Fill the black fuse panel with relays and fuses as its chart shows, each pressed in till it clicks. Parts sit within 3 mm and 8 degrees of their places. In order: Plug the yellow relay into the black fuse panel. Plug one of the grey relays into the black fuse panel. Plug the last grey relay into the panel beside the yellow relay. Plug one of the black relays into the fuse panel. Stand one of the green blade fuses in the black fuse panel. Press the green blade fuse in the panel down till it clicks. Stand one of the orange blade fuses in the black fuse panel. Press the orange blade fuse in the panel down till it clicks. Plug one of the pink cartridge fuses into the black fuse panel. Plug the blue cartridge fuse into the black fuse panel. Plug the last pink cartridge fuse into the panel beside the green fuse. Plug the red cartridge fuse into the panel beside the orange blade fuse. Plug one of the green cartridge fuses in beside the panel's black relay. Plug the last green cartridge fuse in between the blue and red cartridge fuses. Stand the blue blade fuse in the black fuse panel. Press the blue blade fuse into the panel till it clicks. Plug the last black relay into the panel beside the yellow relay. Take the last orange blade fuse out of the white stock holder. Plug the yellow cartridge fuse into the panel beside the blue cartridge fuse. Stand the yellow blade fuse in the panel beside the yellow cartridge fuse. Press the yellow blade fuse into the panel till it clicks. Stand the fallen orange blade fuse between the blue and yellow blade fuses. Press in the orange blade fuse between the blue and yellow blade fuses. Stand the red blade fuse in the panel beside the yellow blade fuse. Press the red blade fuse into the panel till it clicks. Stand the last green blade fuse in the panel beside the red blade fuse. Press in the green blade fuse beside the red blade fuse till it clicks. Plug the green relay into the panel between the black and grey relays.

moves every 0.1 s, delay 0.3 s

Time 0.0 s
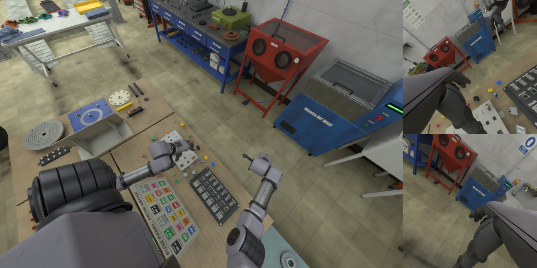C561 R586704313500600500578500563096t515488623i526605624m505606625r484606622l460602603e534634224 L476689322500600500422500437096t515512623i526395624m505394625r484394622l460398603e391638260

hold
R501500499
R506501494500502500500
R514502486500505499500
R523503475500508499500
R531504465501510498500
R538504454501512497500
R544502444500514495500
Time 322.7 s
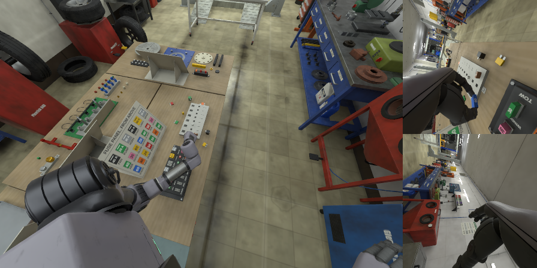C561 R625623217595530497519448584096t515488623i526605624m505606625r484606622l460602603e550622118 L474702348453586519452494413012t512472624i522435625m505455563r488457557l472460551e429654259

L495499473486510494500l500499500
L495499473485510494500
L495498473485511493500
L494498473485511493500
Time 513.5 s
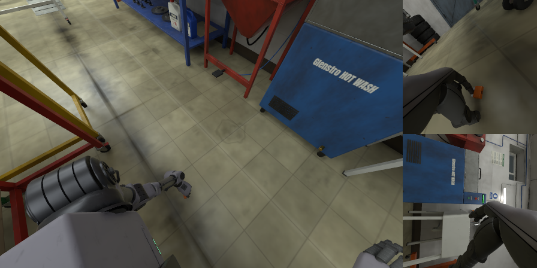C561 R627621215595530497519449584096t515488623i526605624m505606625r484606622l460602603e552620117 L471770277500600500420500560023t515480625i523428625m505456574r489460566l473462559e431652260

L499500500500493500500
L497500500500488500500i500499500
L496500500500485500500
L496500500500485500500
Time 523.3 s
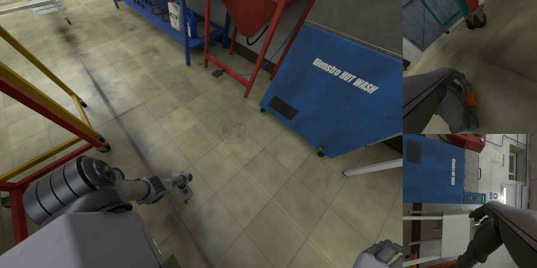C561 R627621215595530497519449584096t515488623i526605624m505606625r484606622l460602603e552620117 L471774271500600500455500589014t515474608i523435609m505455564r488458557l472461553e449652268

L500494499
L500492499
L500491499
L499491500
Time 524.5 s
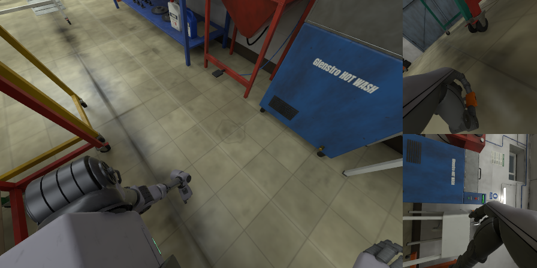C561 R627621215595530497519449584096t515488623i526605624m505606625r484606622l460602603e552620117 L471767271500600500455500589014t515474608i523435610m505455564r488458557l472461553e437652258

L510498508500493500500
L517498515500489500500
L522497520500486500500
L525496523500483500500
L527496524500482499500
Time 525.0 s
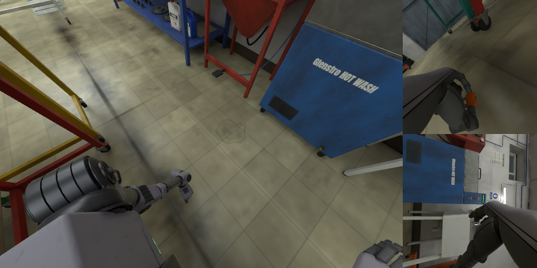C561 R627621215595530497519449584096t515488623i526605624m505606625r484606622l460602603e552620117 L472767272500600500452500588014t515474608i523435610m505455564r488458557l472461553e437652259

L526497523500482499500
L526496522500482500500
L525496521500483500500
L525496521500484500500
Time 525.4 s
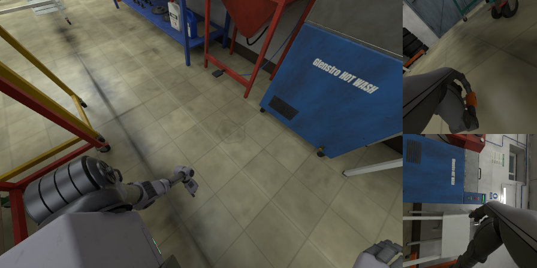C561 R627621215595530497519448584096t515488623i526605624m505606625r484606622l460602603e552620117 L483765282500600500432500573014t515474608i523435610m505455564r488458557l472461553e440652264

L519497516500487500500
L514498511501491499500
L507499505
L502500501500499500500
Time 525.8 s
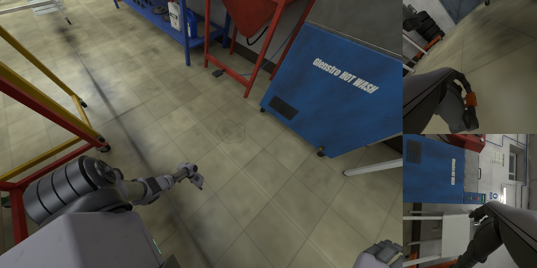C561 R627621215595530497519449584096t515488623i526605624m505606625r484606622l460602603e552620117 L494764291500600499416500554014t515474608i523435610m505455564r488458557l472461553e445652268

hold
hold
hold
R500499500 L500499500
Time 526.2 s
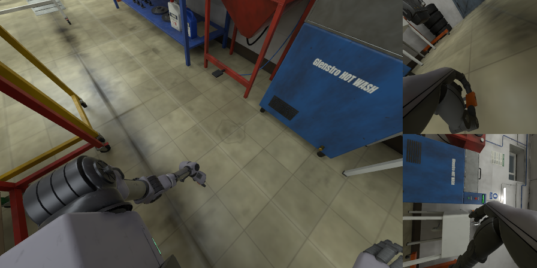C561 R627621215595530497519449584096t515488623i526605624m505606625r484606622l460602603e552620117 L498763294501600500412501547014t515474608i523435610m505455564r488458557l472461553e446652269

R500497500 L499497500e499497499
R500494500e500494500 L499494500e500493500
R500490500e499490500 L500490500e500489501
R500487500e499487500 L501487500e501486500
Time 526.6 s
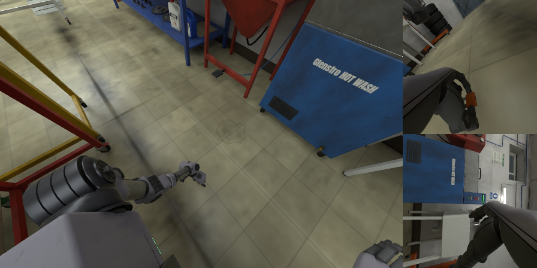C561 R627621215595530497519449584096t515488623i526605624m505606625r484606622l460602603e552620117 L498763294500600500412500547014t515474608i523435610m505455564r488458557l472461553e446652269

R500484500e499484500 L501484500e500483500
R500481500e500481500 L500481500e499481500
R500478500e501478500 L500477500e497479498
R500475500e503476499 L499475500e496479496
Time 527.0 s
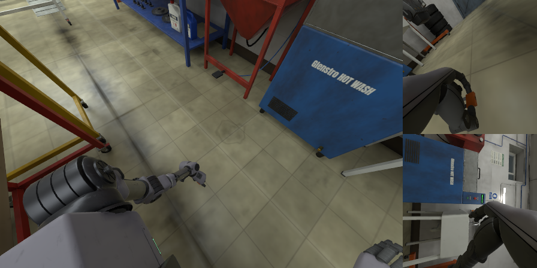C561 R631622217595530498518448584096t515488623i526605624m505606625r484606622l460602603e558621117 L500764293500600500411500546014t515474608i523435610m505455564r488458557l472461553e449653267

R500475500e503476499 L500476500e496479496
R500476500e502477499 L500477500e497480498
R500479500e500479500 L500479500e499479499
R500480500e499479500 L500479500e500479500
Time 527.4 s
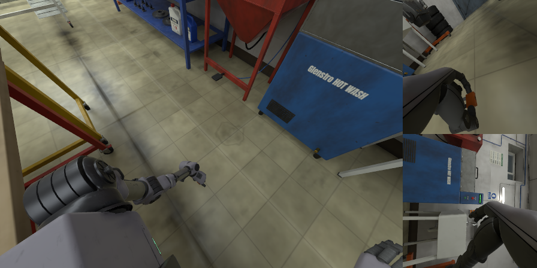C561 R627625215595530498518449584096t515488623i526605624m505606625r484606622l460602603e553622116 L497766293500600500412500547014t515474608i523435610m505455564r488458557l472461553e444655266

R500480500e499480500 L500480500e500479500
R500479500e500479500 L500479500e499479499
R500480500e500480500 L500480500e500479500
R500481500e499481500 L500481500e501479501
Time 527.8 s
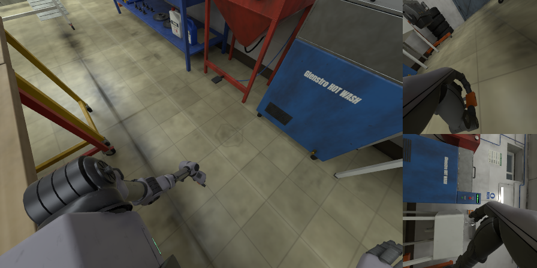C561 R623620219595530497519448584096t515488623i526605624m505606625r484606622l460602603e550619120 L493762297500600500412500547014t515474608i523435610m505455564r488458557l472461553e441652271

R500479500e500479500 L500479500e500479500
R500479500e500479500 L500479500e500479500
R500478500e500478500 L500478500t501498500e499479499
R500479500e500480500 L501479500e500479500
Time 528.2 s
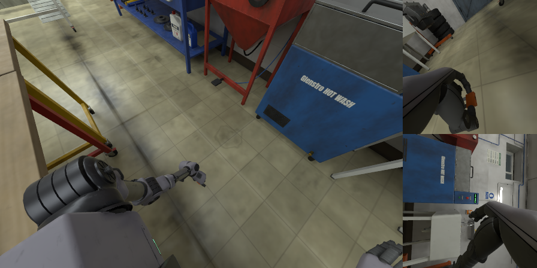C561 R628624213595530497519449584096t515488623i526605624m505606625r484606622l460602603e554622115 L498766291500600500412500547014t515474608i523435610m505455564r488458557l472461553e445655265

R500480500e500480500 L500480500e500479500
R500479500e499480500 L500480500e501479500
R500480500e499480500 L500480500e500479501
R500479500e499479500 L500479500e500478500
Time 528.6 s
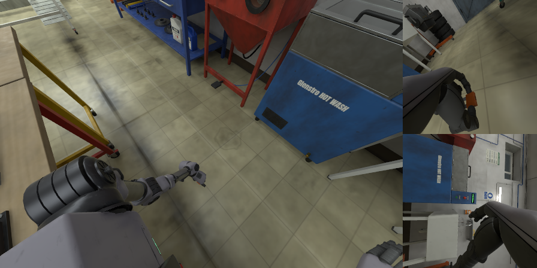C561 R624617215595530496520449583096t515488623i526605624m505606625r484606622l460602603e550616117 L495758294500600500412500548015t516475609i522435610m505455564r488458557l472461553e442650268

R500480500e499480500 L500480500e501479501
R500480500e499480500 L500480500e501479501
R500478500e500479500 L500478500e499479499
R500479500e500479500 L500478500e499479499
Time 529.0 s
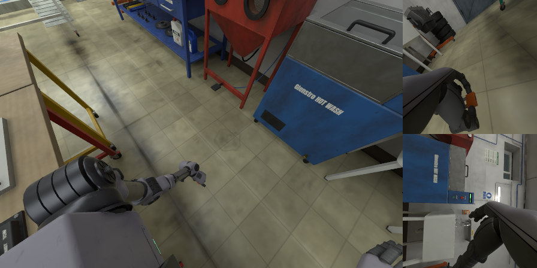C561 R625621218595530497519448584096t515488623i526605624m505606625r484606622l460602603e551621119 L496763296500600500412500547015t516475609i522435610m505455564r488458557l472461553e443654270

R500479500e500479500 L500479500e500479500
R500481500e499480500 L500481500e501480501
R500478500e501478500 L500478501e499479499
R500478500e500479500 L500479500e499479500
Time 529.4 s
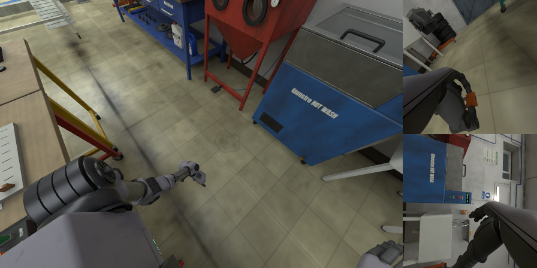C561 R632620215595530496520448583096t515488623i526605624m505606625r484606622l460602603e557619117 L502762294500600500412500548015t516475609i522435610m505455564r488458557l472461553e449653268

R500480500e499480500 L500480500e501479501
R500479500e499479500 L500479500e501478500
R500479500e500479500 L500479500e500479500
R500478500e500478500 L500478500e499479499
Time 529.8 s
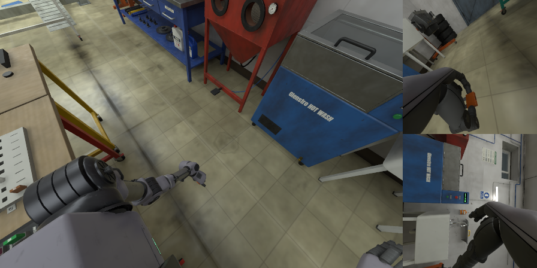C561 R626624212595530497519449584096t515488623i526605624m505606625r484606622l460602603e552624113 L495766290500600500412500547015t516475609i522436610m505455564r488458557l472461553e443657263

R500480500e500480500 L500480500e500479500
R500480500e499480500 L500480500e500479500
R500479500e500479500 L500479500e500479500
R500479500e500479500 L500478500e500479500
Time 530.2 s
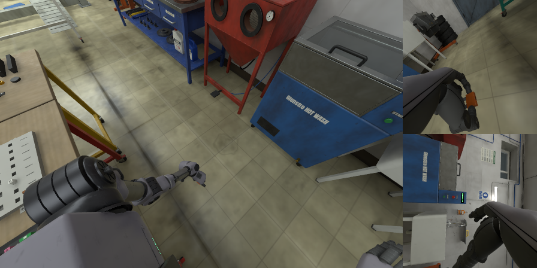C560 R629622212595530498518448584096t515488623i526605624m505606625r484606622l460602603e557620112 L498764289500600500411500546015t516475609i522436610m505455564r488458557l472461553e446654261

R500479500e499479500 L500479500e500478500
R500479500e499480500 L500480500e501478501
R500479500e500479500 L500479500e501478500
R500479500e500479500 L500479500e500478500
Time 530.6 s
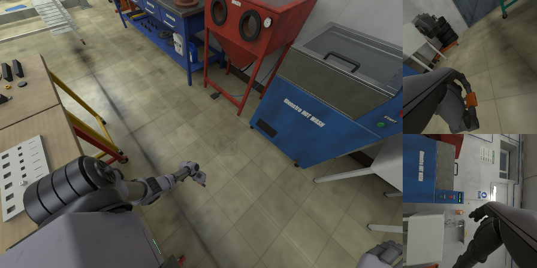C561 R632621214595530498519449584096t515488623i526605624m505606625r484606622l460602603e558620115 L501762292500600500412500547015t516475609i522436610m505455564r488458557l472461553e448653265

R500480500e499480500 L500480500e501478501
R500483500e497483501 L500483500e504478503
R500486500e496485501 L500486500e505480505
R500490500e497489501 L500490500e503486503
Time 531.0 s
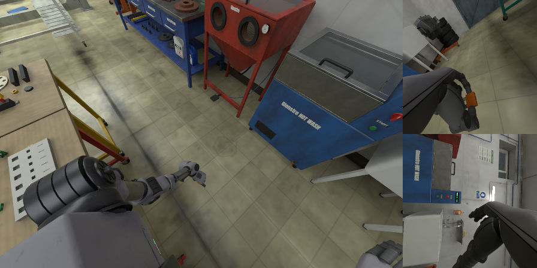C561 R630619217595530498519449584096t515488623i526605624m505606625r484606622l460602603e556618118 L500761295500600500412500547015t516475609i522436610m505455564r488458557l472461553e447652268

R500494500e499494500 L500493500e501493500
Le499497499
R500498500
hold
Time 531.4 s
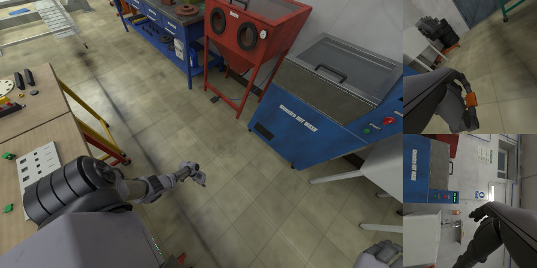C560 R623619213595530497519448584096t515488623i526605624m505606625r484606622l460602603e548618115 L493761291501600500412501547015t516475609i522436610m505455564r488458557l472461553e443649266

hold
hold
hold
R500498500 L500498500
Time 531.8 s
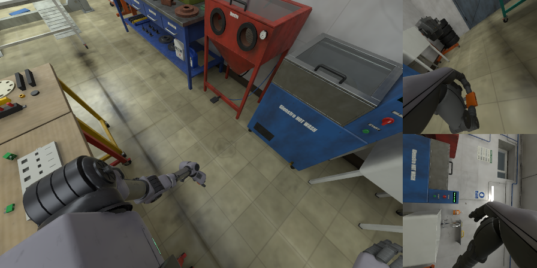C560 R623619213595530497519449584096t515488623i526605624m505606625r484606622l460602603e548618115 L493761291500600500412500547015t516475609i522436610m505455564r488458557l472461553e443650266

R500494500e500494500 L500494500e499494499
R500489500e499489500 L500489500e500489500
R500485500e499485500 L500485500e501483501
R500482500e500481500 L500481501e500481500
R500477500e502477499 L500477500e497480498
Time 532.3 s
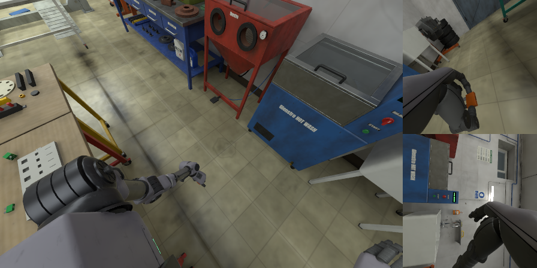C560 R623619213595530497519449584096t515488623i526605624m505606625r484606622l460602603e548617114 L493761291500600500412500547015t516475609i522436610m505455564r488458557l472461553e442650266

R500473500e505474499 L500473500e494480494
R500475500e503476499 L500475499e496480496
R500478500e500478500 L500478499e499479499
R500480500e499480500 L500480500e501478501
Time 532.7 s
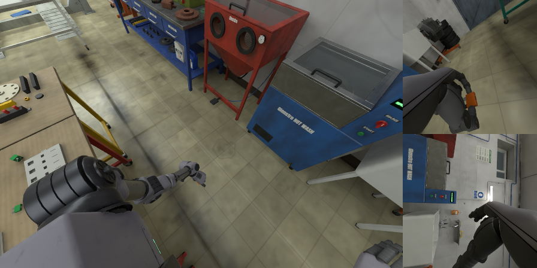C561 R624620214595530497519449584096t515488623i526605624m505606625r484606622l460602603e549619116 L494761293500600500412500547015t516475609i522436610m505455564r488458557l472461553e442651267

R500479500e499479500 L501479501e501479501
R500478500e500478500 L500478500e500479500
R500478500e500478500 L500478500e499479499
R500479500e500479500 L500479500e500479500
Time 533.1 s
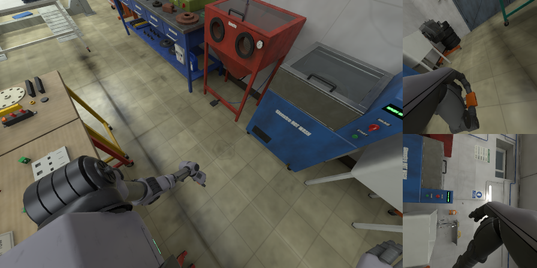C560 R625620216595530496520448583096t515488623i526605624m505606625r484606622l460602603e550618118 L496762295500600500412500548015t516475609i522436610m505455564r488458557l472461553e443652269

R500479500e500479500 L500479500e499479500
R500479500e500479500 L500479500e500478500
R500480500e499480500 L500480500e501479501
R500479500e500479500 L500478501e500478500
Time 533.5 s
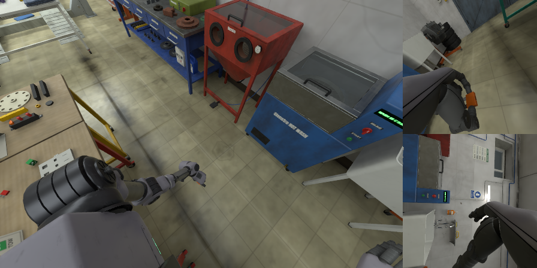C561 R632619214595530498518449584096t515488623i526605624m505606625r484606622l460602603e559619114 L501761291500600500411500546015t516475609i522436610m505455564r488458557l472461553e449652264

R500479500e500479500 L500479501e500478500
R500478500e501479500 L500479500e499479499
R500480500e500480500 L500480500e500480500
R500478500e500479500 L500479499e499479499
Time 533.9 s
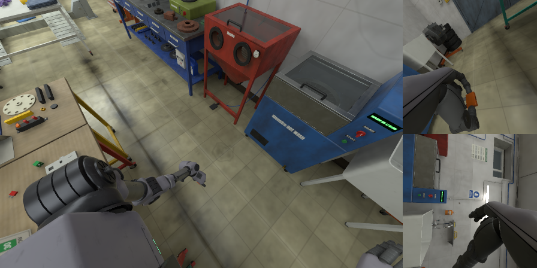C561 R623619212595530497519449584096t515488623i526605624m505606625r484606622l460602603e549617113 L493761290500600500412500547015t516475609i522436610m505455564r488458557l472461553e440650263

R500481500e498481500 L500481500e501479501
R500479500e500479500 L500479500e500479500
R500480500e499479500 L500479500e500478500
R500480500e499480500 L500480500e501479500
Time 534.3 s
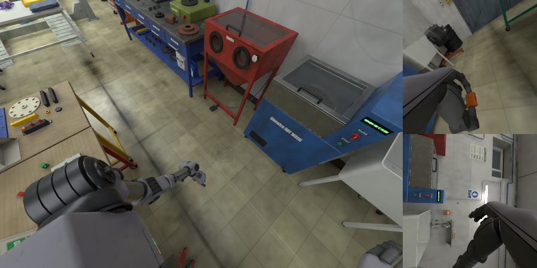C561 R624622214595530497519449584096t515488623i526605624m505606625r484606622l460602603e550621116 L495764293500600500412500548015t516475609i522436610m505455564r488458557l472461553e442655267

R500479500e500479500 L500479500e500479500
R500479500e500479500 L500479500e500479500
R500479500e499479500 L500480500e500478500
R500481500e498481501 L500481500e503478502
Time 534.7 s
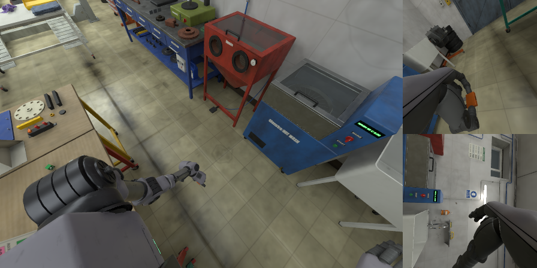C561 R630623217595530498518449584096t515488623i526605624m505606625r484606622l460602603e557620117 L499764293500600500411500546015t516475609i522436610m505455564r488458557l472461553e446654266

R500485500e495485502 L500485500e506478505
R500490500e496489501 L500490500e505484504
R500495500e498495500 L500495500e502493501
hold
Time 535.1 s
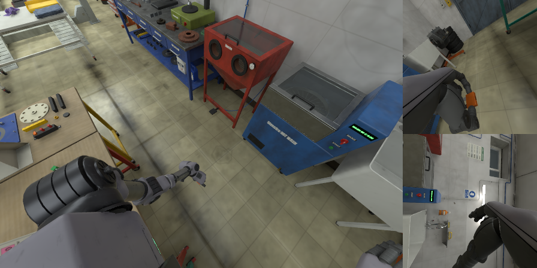C561 R627621217595530498518448584096t515488623i526605624m505606625r484606622l460602603e553620118 L496763295500600500411500546015t516475609i522436610m505455564r488458557l472461553e444653268

R500499500
hold
hold
L497490500500501500500
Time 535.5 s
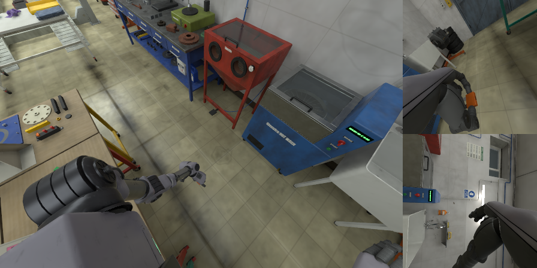C561 R626626215595530498518448584096t515488623i526605624m505606625r484606622l460602603e552625116 L496768292500600500411500546015t516475609i522436610m505455564r488458557l472461553e445657267

L494480500500502500500
L490468499500504500500
L488459499500506500500
L487452499500507500500
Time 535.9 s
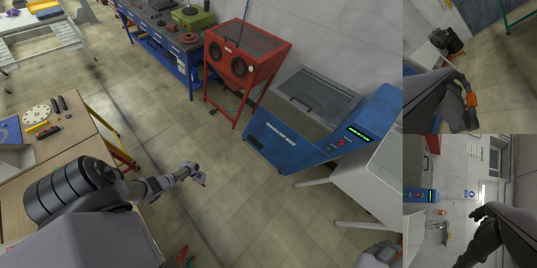C561 R626626215595530498518448584096t515488623i526605624m505606625r484606622l460602603e552625116 L495765293501600500412500547015t516475609i522436610m505455564r488458557l472461553e443657266

L486452499500507500500
L485450499500507500500
L485451499499507500500
L486451499499507500500
